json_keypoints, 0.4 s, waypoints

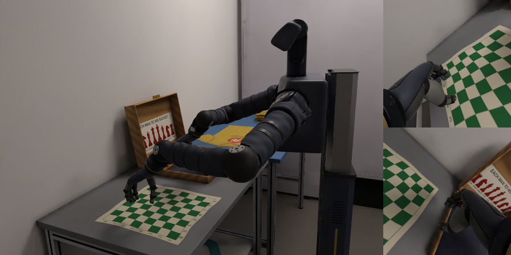R 514 24 110, 1 0 -100, 99 -11 1, 47, tips 15 16 124, 21 77 125, 4 78 125, -13 80 122, -27 82 109. L 558 340 85, 1 -1 -100, -99 15 -1, 50, tips 15 -14 124, 21 -79 125, 4 -79 125, -12 -80 122, -28 -82 109. Base. Camera 71 1320 608, 28 -93 -24, -96 -28 -4
{"right": {"points": [513.0, 24.7, 229.9, 481.0, 27.8, 109.5, 547.5, 20.6, 110.2], "thumb": [15.0, 15.8, 124.3], "index": [21.1, 77.2, 125.4], "middle": [4.1, 78.1, 124.7], "ring": [-12.7, 80.4, 121.9], "little": [-27.4, 81.9, 108.8]}, "left": {"points": [556.7, 340.6, 204.6, 523.8, 345.2, 84.1, 593.0, 334.8, 85.1], "thumb": [15.3, -14.0, 124.4], "index": [20.8, -78.8, 125.4], "middle": [4.2, -79.1, 125.4], "ring": [-12.2, -80.4, 121.8], "little": [-27.6, -81.6, 109.2]}, "base": [0.0, 0.0, 0.000]}

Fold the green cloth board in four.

{"right": {"points": [503.4, 98.7, 181.4, 471.2, 106.3, 60.8, 539.6, 90.4, 62.0], "thumb": [15.0, 13.5, 124.0], "index": [21.2, 79.0, 125.6], "middle": [4.1, 79.3, 124.9], "ring": [-12.7, 80.3, 121.9]}, "left": {"points": [561.0, 381.0, 166.3, 528.5, 388.1, 45.8, 596.5, 372.3, 46.8], "thumb": [15.2, -14.5, 124.4], "index": [20.8, -79.8, 125.4], "middle": [4.2, -79.1, 125.3], "ring": [-12.3, -80.2, 121.7], "little": [-27.6, -81.9, 109.0]}}
